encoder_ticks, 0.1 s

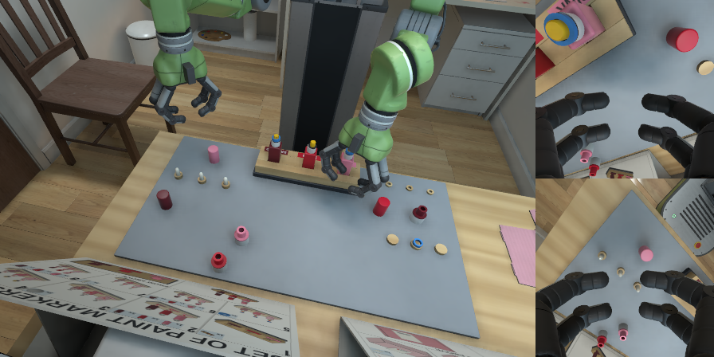R joints 11 -28 67 73 120 147 -26, 427 -268 913, 0 0 -100, -71 70 0, 29, tips 19 -22 130, 18 23 131, -18 22 130, -18 -22 130. L joints -14 -7 26 91 139 125 29, 472 82 844, 14 -9 -99, 53 85 -1, 30, tips 18 23 131, 18 -23 131, -18 -22 130, -18 23 130. Torso joints 751. Base. Camera 913 -11 1326, -65 -11 -76, -21 98 4
2178,1731,2814,2880,3417,3723,1748,29,19,-22,130,18,23,131,-18,22,130,-18,-22,130,1884,1967,2342,3085,3632,3474,2382,30,18,23,131,18,-23,131,-18,-22,130,-18,23,130,751,0,0,2048

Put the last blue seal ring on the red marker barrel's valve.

2177,1731,2814,2879,3417,3723,1748,29,19,-22,130,18,24,130,-18,22,130,-18,-22,130,1985,2000,2319,3042,3669,3427,2328,30,18,23,131,18,-23,130,-18,-22,130,-18,22,130,751,0,0,2048
